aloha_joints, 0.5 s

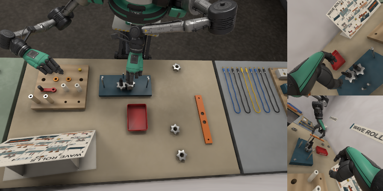R joints 18 42 16 94 105 -93 -61, 446 -314 217, 17 48 -86, 29 81 51, 19, tips 15 23 124, 15 71 126, 6 43 74, -10 40 66, -22 39 60. L joints 120 28 -116 130 61 -76 108, 385 25 181, 2 4 -100, -100 -1 -3, 60, tips 15 -10 124, 24 -85 125, 6 -84 125, -10 -41 66, -21 -39 59. Torso joints 321. Base. Camera 817 74 924, -41 3 -91, -13 99 9
[2.092, 0.484, -2.027, 2.277, 1.073, -1.328, 1.885, 0.62, 0.015, -0.010, 0.124, 0.024, -0.085, 0.125, 0.006, -0.084, 0.125, -0.010, -0.041, 0.066, -0.021, -0.039, 0.059, 0.313, 0.736, 0.283, 1.640, 1.831, -1.627, -1.056, 0.20, 0.015, 0.023, 0.124, 0.015, 0.071, 0.126, 0.006, 0.043, 0.074, -0.010, 0.040, 0.066, -0.022, 0.039, 0.060, 0.321, 0.000, 0.000, 0.000]

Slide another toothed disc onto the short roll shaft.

[2.121, 0.874, -2.186, 2.197, 1.007, -0.991, 1.352, 0.63, 0.015, -0.009, 0.124, 0.024, -0.084, 0.125, 0.006, -0.084, 0.125, -0.010, -0.041, 0.066, -0.021, -0.039, 0.059, 0.313, 0.736, 0.283, 1.639, 1.832, -1.628, -1.056, 0.20, 0.015, 0.022, 0.124, 0.014, 0.071, 0.126, 0.006, 0.043, 0.074, -0.010, 0.040, 0.065, -0.021, 0.039, 0.059, 0.321, 0.000, 0.000, 0.000]
